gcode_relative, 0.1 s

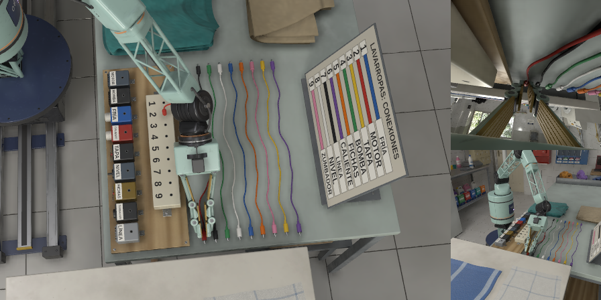R 690 -864 26, 0 -87 -50, 100 0 0, 11. Base. Camera 644 -1233 1686, 7 33 -94, 99 -11 4

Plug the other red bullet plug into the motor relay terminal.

G91 G1 X-1.1 Y3.3 Z10.6 A0.4 B-0.2 C-0.5 S0.2
